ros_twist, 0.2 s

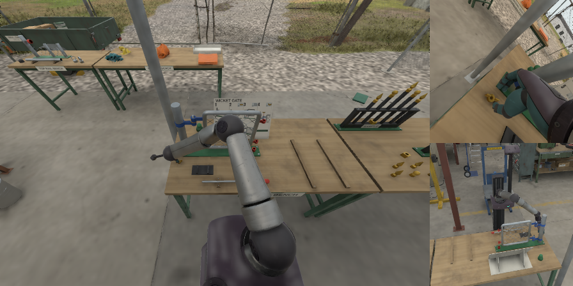R 542 395 832, 1 -7 -100, 97 22 0, 35, tips 15 22 124, 24 72 125, 7 72 125, -10 41 66, -22 39 60. Base. Head 0 50. Camera 20 156 1612, 64 0 -77, 0 -100 0

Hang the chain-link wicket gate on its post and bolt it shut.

twist: {linear: {x: 0.000, y: 0.000, z: -0.024}, angular: {x: 0.00, y: 0.00, z: 0.00}}
gripper: {position: 0.036}
thumb: {thumb_x: 0.000, thumb_y: 0.000, thumb_z: 0.000}
index: {index_x: 0.000, index_y: 0.000, index_z: 0.000}
middle: {middle_x: 0.000, middle_y: 0.000, middle_z: 0.000}
ring: {ring_x: 0.000, ring_y: 0.000, ring_z: 0.000}
little: {little_x: 0.000, little_y: 0.000, little_z: 0.000}
cmd_vel: {linear: {x: 0.000, y: 0.000}, angular: {z: 0.00}}
head: {pan: 0.00, tilt: 0.00}
